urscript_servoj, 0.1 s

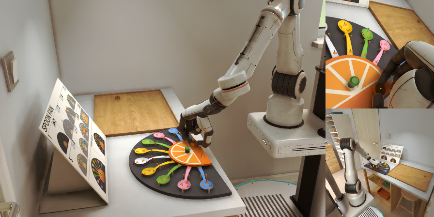R joints -41 12 117 -64 71 99, 505 212 29, 2 1 -100, 62 -78 0, 8, tips 23 44 155, 26 85 156, 9 62 96, -14 57 86, -30 57 78. Torso joints 387. Base. Camera 732 1252 627, -10 -91 -39, -99 12 -2
servoj([-0.7205, 0.2030, 2.0452, -1.1098, 1.2474, 1.7269])
rq_move(240)
set_thumb([0.023, 0.044, 0.155])
set_index([0.026, 0.085, 0.156])
set_middle([0.009, 0.062, 0.096])
set_ring([-0.014, 0.057, 0.086])
set_little([-0.030, 0.057, 0.078])
set_torso([0.387])
set_base([0.000, 0.000, 0.0000])

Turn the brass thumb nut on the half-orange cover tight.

servoj([-0.7069, 0.3616, 1.8269, -1.0496, 1.5941, 1.8373])
rq_move(255)
set_thumb([0.025, 0.051, 0.152])
set_index([0.026, 0.081, 0.155])
set_middle([0.009, 0.062, 0.092])
set_ring([-0.014, 0.058, 0.082])
set_little([-0.030, 0.058, 0.075])
set_base([0.000, 0.000, -0.0001])
